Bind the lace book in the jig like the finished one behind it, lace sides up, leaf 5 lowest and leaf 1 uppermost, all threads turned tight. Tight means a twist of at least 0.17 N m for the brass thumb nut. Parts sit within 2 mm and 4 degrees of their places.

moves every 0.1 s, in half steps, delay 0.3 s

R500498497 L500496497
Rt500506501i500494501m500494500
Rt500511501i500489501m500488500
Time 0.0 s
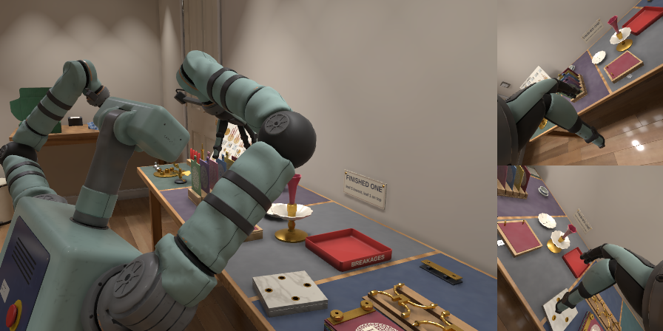C513 R491544478500600500577500564081t513490603i518589604m503590605e514525405 L408545540500600500423500437081t513510603i518411604m503410605e341556521

Rt500511501i500488501m500488500
Rt500512500i500489500m500488500
Rt500511500i500489500m500488500
Rt500512500i500489500m500488500
Rt500513500i500489500m500488500
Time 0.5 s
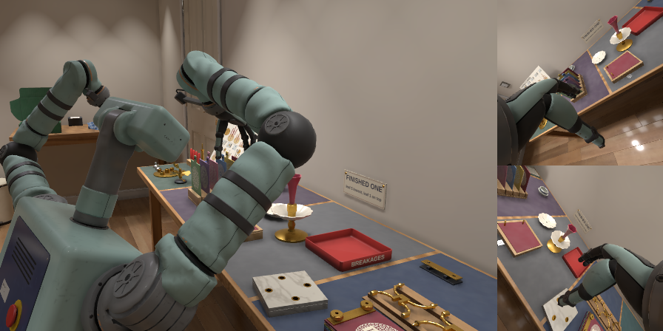C513 R491544478500600500577500563068t513499605i518579606m503580605e514525405 L408545540500600500423500437081t513510603i518411604m503410605e341556521

Rt500511500i500488500m500488500
Rt500510500i500487500m500488500
Rt500510500i500491500m500489500
Rt500509500i500493500m500494500
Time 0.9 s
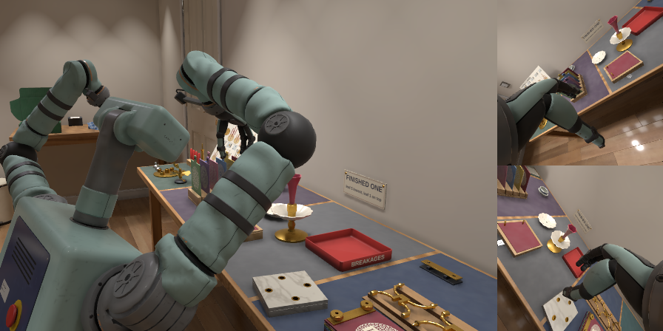C513 R491544478500600500577500564041t513512605i518566606m503566605e514525405 L408545540500600500423500437081t513510603i518411604m503410605e341556521

Rt500504500m500497500
Rt500500499
Rt500505498i500496498m500497499
Rt500502500i500500499m500499500
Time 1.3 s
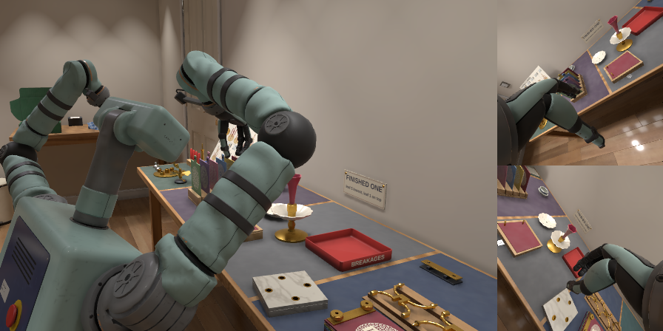C513 R491544478500600500577500564017t513524605i518554606m503553606e514525405 L408545540500600500423500437081t513510603i518411604m503410605e341556521

Ri500501500
hold
hold
hold
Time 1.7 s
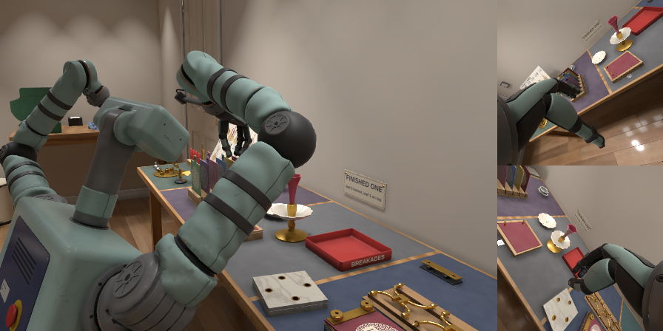C513 R491544478500600500577500564011t513527604i518550605m503551605e514525405 L408545540500600500423500437081t513510603i518411604m503410605e341556521

hold
hold
R500494494
R498494493
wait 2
R500496497
hold
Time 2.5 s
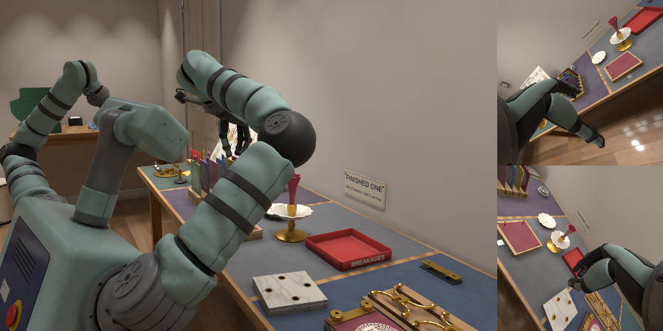C513 R491544477500600500577500564012t513527605i518552605m503551605e514525404 L408545540500600500423500437081t513510603i518411604m503410605e341556521

R500498497
L500498497
Re504500501 Le493492496
R500498497e506496500 Le488486492
Re506494500 Le487482491
R501502496e507494501 Le485482493
Re507490501 Le482478490
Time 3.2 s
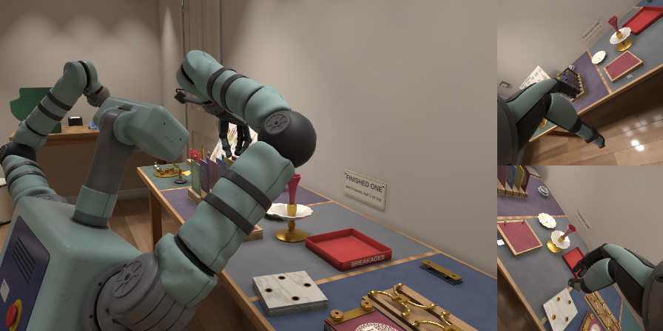C513 R491544478500600500577500564012t513527605i518552605m503551605e514524404 L408545541500600500423500437081t513510603i518411604m503410605e340556520

R501500498e506488500 Le479474487
Re506488500 L500500497e478472486
Re506486500 Le479468484
Re504484498 Le479464484
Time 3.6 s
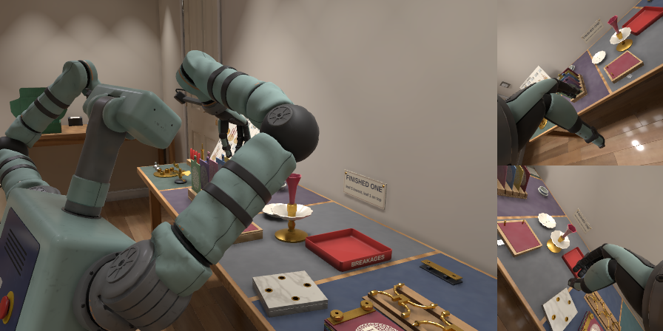C513 R491544477500600500577500563012t513527605i518552605m503551605e515522404 L408545541500600500423500437081t513510603i518411604m503410605e336551518

Re504484498 Le479462484
Re503482497 Le479460484
Re503482497 Le481460486
Re503482497 Le482460487
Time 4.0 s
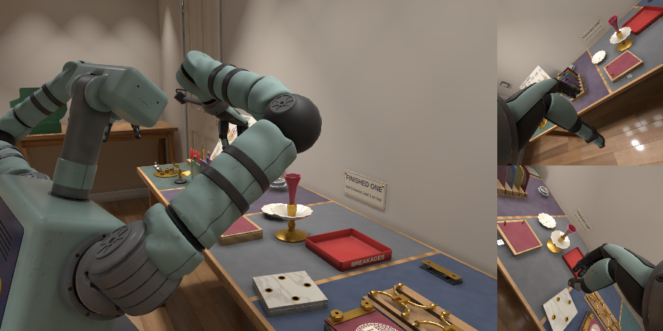C513 R491544477500600500577500563012t513527605i518552605m503551605e515518403 L408545541500600500423500437081t513510603i518411604m503410605e331545514

Re501482496 Le484458488
Re500482497 Le485458490
Re500482497 Le485458490
Re498482496 Le487456491
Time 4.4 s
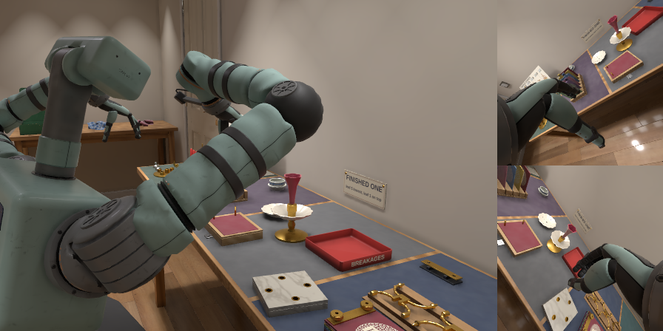C513 R491544477500600500577500564012t513527605i518552605m503551605e516513402 L408545541500600500423500437081t513510603i518411604m503410605e326536510

Re498482496 Le488454492
Re498482496 Le489452491
Re497482497 L498496496e491456492
R498498496e497484497 Le493460496
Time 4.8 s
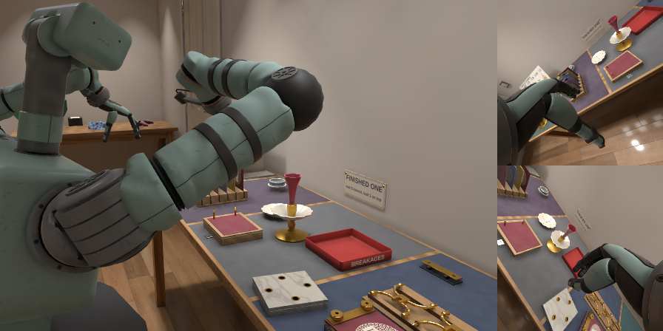C513 R491544478500600500577500564012t513527605i518552605m503551605e515508401 L408546541500600500423500437081t513510603i518411604m503410605e322527507

Re497482497 Le494454495
Re497484497 Le495454496
Re497484497 L501496496e497456497
R500496497e497484497 L501494496e498458499
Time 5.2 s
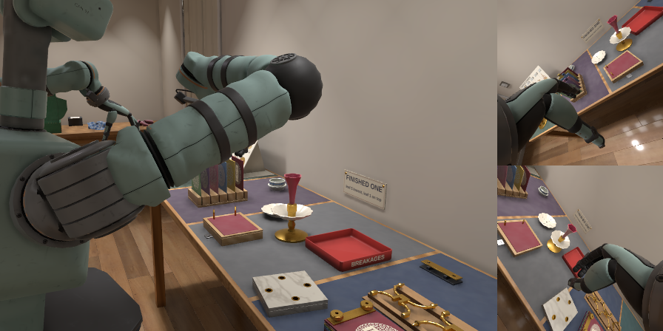C513 R491544477500600500577500564012t513527605i518552605m503551605e515504400 L407545540500600500423500437081t513510603i518411604m503410605e320517505

Re496486499 Le498458499
Re496484499 Le498456499
R500496497e497486497 Le500460500
Re498490499 Le502468501
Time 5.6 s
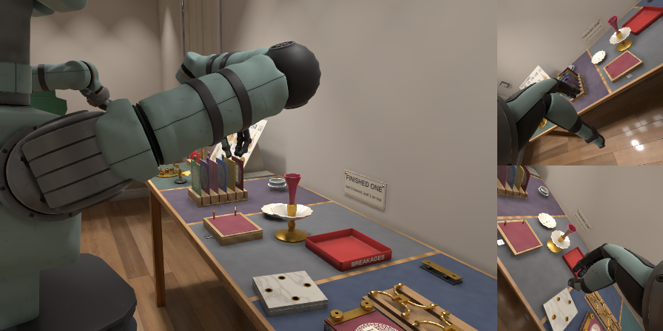C513 R491544477500600500577500564012t513527605i518552605m503551605e514500399 L408545540500600500423500437081t513510603i518411604m503410605e318507504

Re498492499 Le502476501
R501496496e498494499 L500494497e502482501
Re498494499 Le500486500
hold
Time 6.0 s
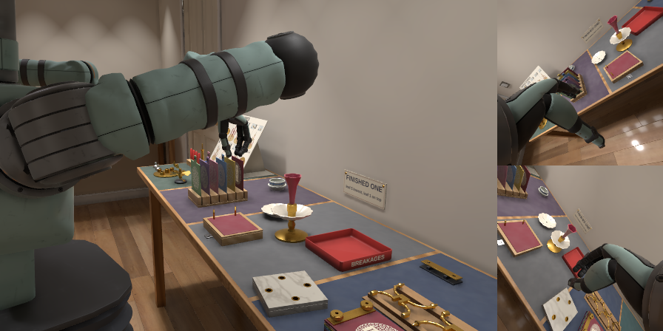C513 R491544477500600500577500564012t513527605i518552605m503551605e513497399 L408545540500600500422500437081t513510603i518411604m503410605e318499504

L498494496
Re499498502 Le500496500
L500494497
hold
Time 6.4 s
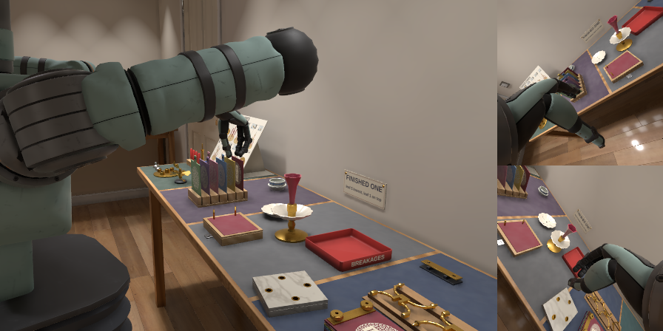C513 R491544477500600500577500563012t513527605i518552605m503551605e513495398 L408545540500600500423500437081t513510603i518411604m503410605e318496504

hold
hold
hold
B501504499
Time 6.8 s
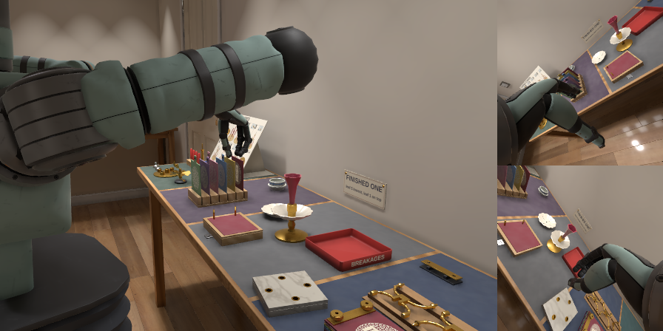C513 R491544477500600500577500564012t513527605i518552605m503551605e513495398 L408545540500600500423500437081t513510603i518411604m503410605e318495504

B502510498
B504516498
B505522497
B507528495
R495496503 B508533494
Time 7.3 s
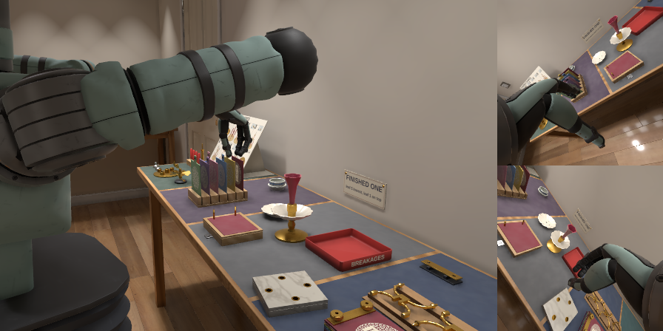C513 R491544478500600500577500563012t513527605i518552605m503551605e512495400 L408545541500600501422500437081t513510603i518411604m503410605e318495506

B509539494
B510544493
B512549492
B513553491
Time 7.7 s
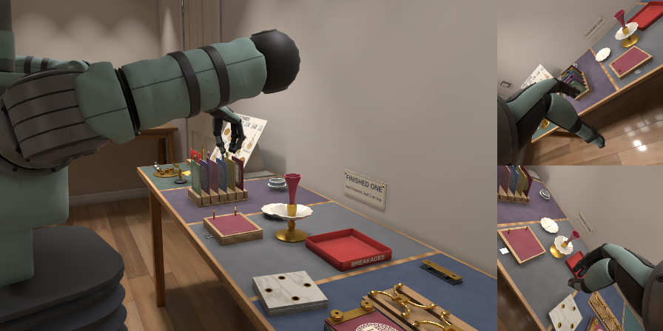C513 R486544488500600500578500562012t513527605i518552605m503551605e506495409 L404545553500600500422500438081t513510603i518411604m503410605e314495518

B514557490
B514560490
B515563490
B516566489
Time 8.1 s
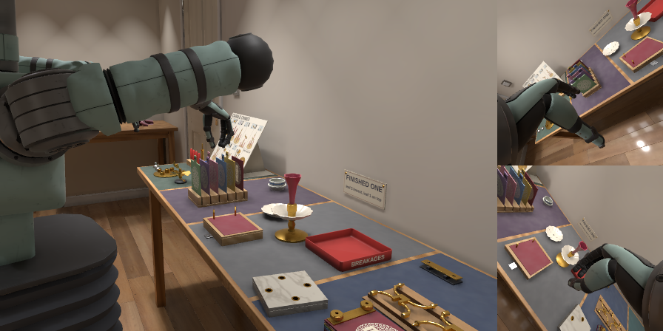C513 R479544506500600500580500560012t513527605i518552605m503551605e497495427 L398545572500600501420500440081t513510603i518411604m503410605e307495540

B516568489
B516569489
B517569488
B517570488
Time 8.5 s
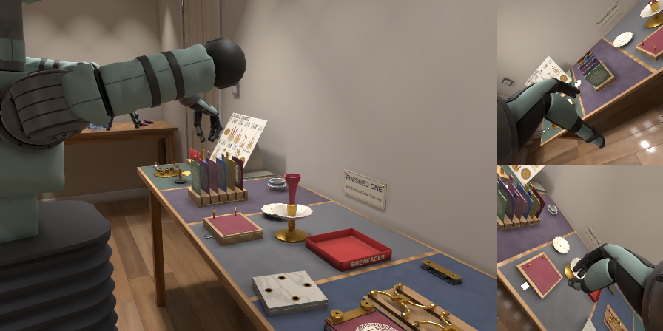C513 R469544529500600500582500558012t513527605i518552605m503551605e485495449 L391545598500600500418500443081t513510603i518411604m503410605e299495569

B517569489
B517568489
B516566489
B516565489
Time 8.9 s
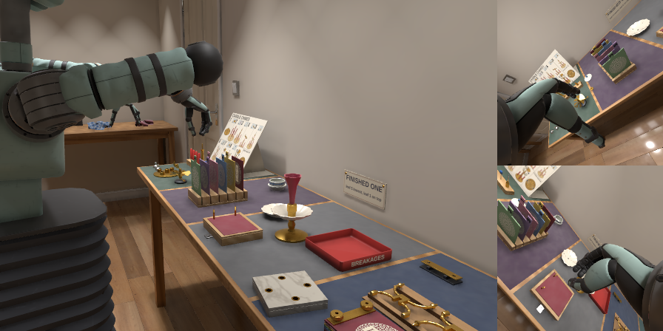C513 R460544556500600500584500555012t513527605i518552605m503551605e473495475 L384545627500600500416500446081t513510603i518411604m503410605e292495601

B515562490
B514559490
B513555491
B512550492
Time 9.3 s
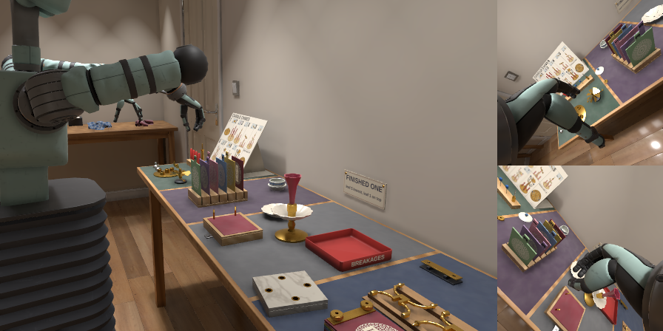C513 R452544581500600500586500552012t513527605i518552605m503551605e463495500 L379545656500600500414500449081t513510603i518411604m503410605e286495632

B511546492
B510541493
B509536494
B507530495
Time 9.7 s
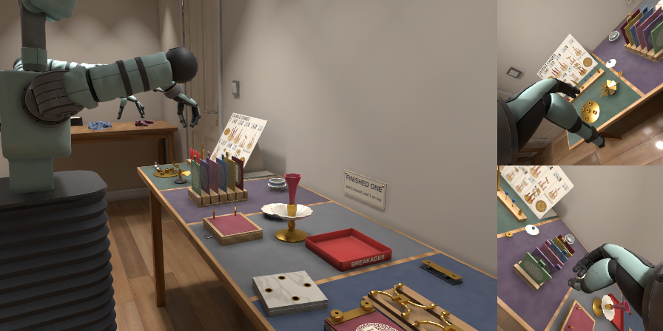C513 R446544603500600500587500549012t513527605i518552605m503551605e455495521 L375545679500600500413500451081t513510603i518411604m503410605e281495658

B505525496
B504519497
B503512498
B502506499
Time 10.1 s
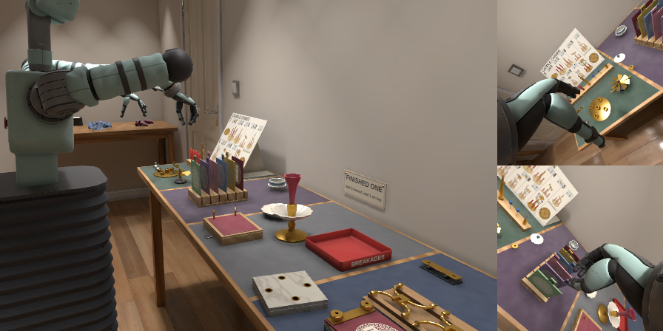C513 R443544617500600500588500548012t513527605i518552605m503551605e450495535 L373545695500600500412500453081t513510603i518411604m503410605e279495676

hold
hold
hold
hold
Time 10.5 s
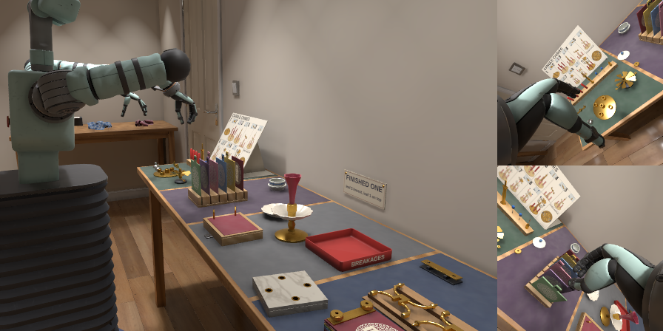C513 R442544622500600500588500547012t513527605i518552605m503551605e448495540 L372545700500600500412500453081t513510603i518411604m503410605e278495682

hold
hold
hold
hold
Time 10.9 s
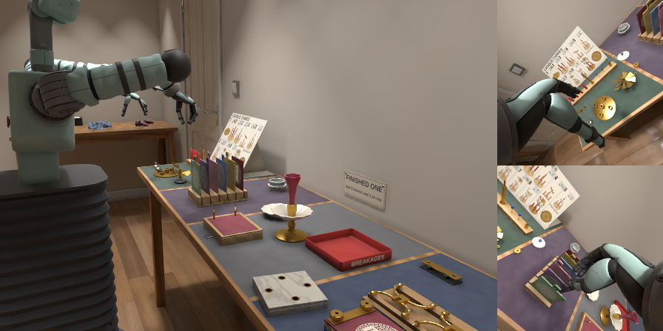C513 R442544622500600500588500547012t513527605i518552605m503551605e448495540 L373545700500600500412500453081t513510603i518411604m503410605e278495682

hold
R497498497502500501500
R492500501503502505500
R480506504508504515500e503506497
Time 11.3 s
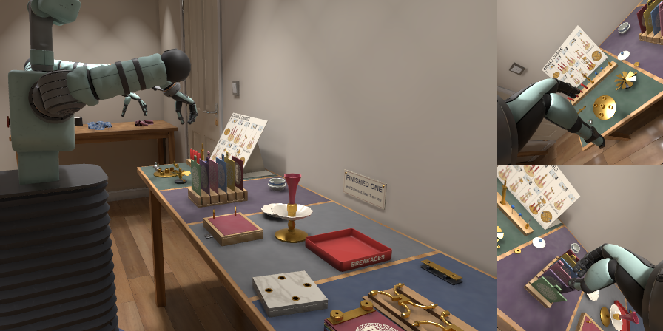C513 R442544622500600500588500547012t513527605i518552605m503551605e448495540 L373545700500600500412500453081t513510603i518411604m503410605e278495682

R469512508513506527500e504512495
R457514510518510540500e505518494
R443512514522516551500e507522492
R432506517526520562500e509530487
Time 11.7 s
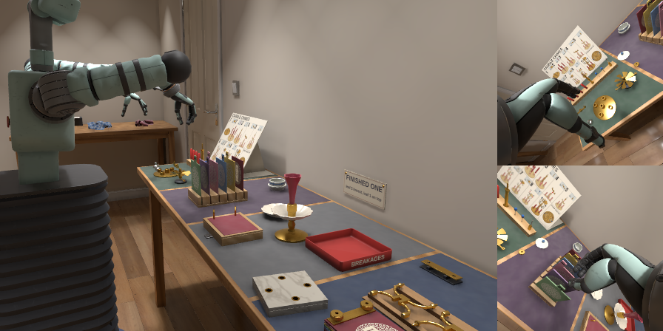C513 R440545623494600503589504546012t513527605i518552605m503551605e448496540 L373545700500600500412500453081t513510603i518411604m503410605e278495682

R422496522529528576500e510534482
R415482524527536590500e509536484
R415462524526542605500e509540481
R425440525521550619500e508544475
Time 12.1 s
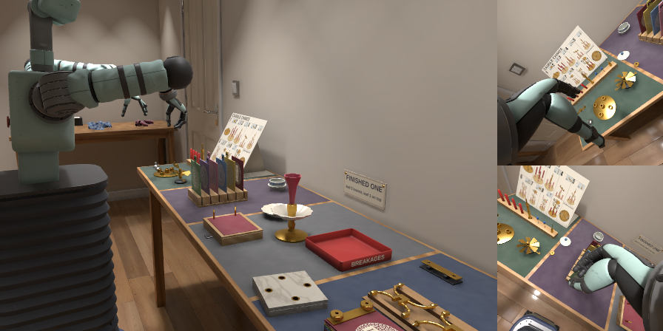C513 R426548627459589520587531538012t513527605i518552605m503551605e449501538 L373545700500600500412500453081t513510603i518411604m503410605e278495682

R442420524515556632500e507548474
R467404522506560643500e505550473
R501394520497562656500e504552471
R538396514491560665500e502554470
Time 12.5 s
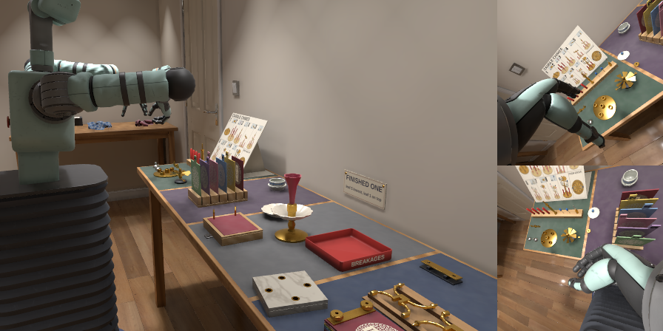C513 R407538634422533553551582524012t513527605i518552605m503551605e451508534 L373545700500600500412500453081t513510603i518411604m503410605e278495682

R573410508486556671500e499558467
R602434499484550677500e496558468
R624464489485546681500
R633500478485544681500
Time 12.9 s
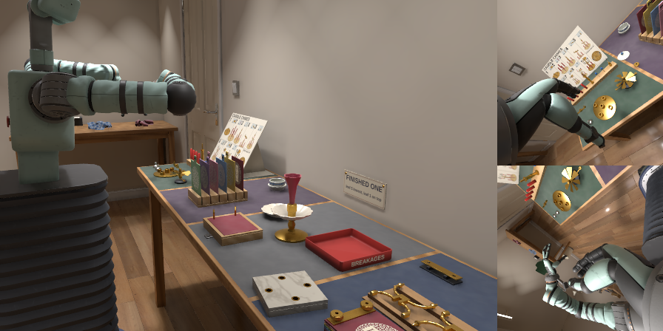C513 R408514640464461585452586519012t513527605i518552605m503551605e452518528 L373545700500600500412500453081t513510603i518411604m503410605e278495682

R631530468489542677500e491552465
R619558458493540669500e489548467
R602580451497540659500e486546467
R583592445497544649500e485542468
